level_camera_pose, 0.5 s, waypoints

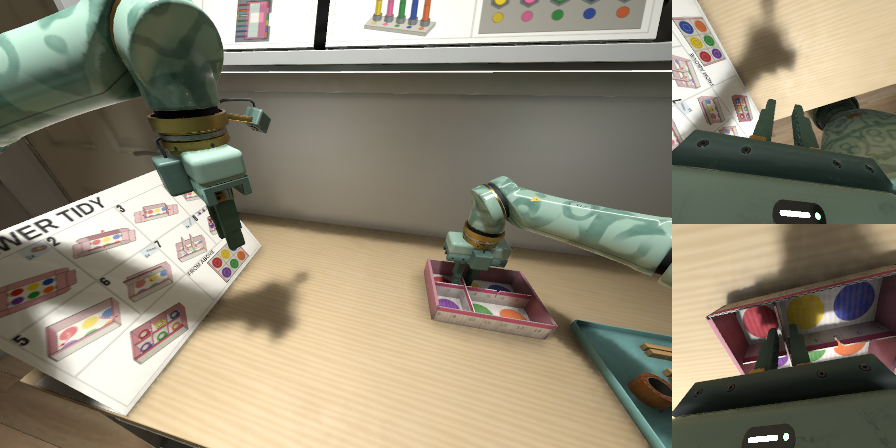R 294 401 365, 0 100 0, 98 -1 -20, 16. L -147 182 251, 1 100 1, 69 0 -72, 24. Base. Camera 1238, 0 55 83, 100 0 0
R574600341500600500598499480016 L463546313501600501569500428024 B500500500

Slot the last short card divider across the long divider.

R578585337500600500598499482016
